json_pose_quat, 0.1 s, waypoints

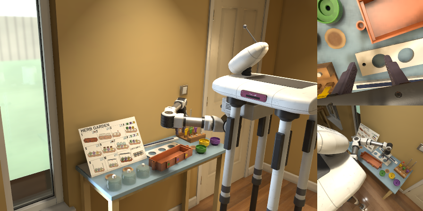R 691 -40 140, -1 1 -100, -3 100 1, 55. Base. Camera -710 1349 900, 74 -62 -28, -64 -77 3
{"arm": {"position": [0.691, -0.040, 0.140], "rotation": [0.004, 0.015, -1.000, -0.003], "gripper": 0.055}, "base": [0.000, 0.000, 0.000]}

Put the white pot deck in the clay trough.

{"arm": {"position": [0.737, 0.013, 0.071], "rotation": [0.000, 0.000, -1.000, 0.000]}, "base": [0.000, 0.000, 0.001]}
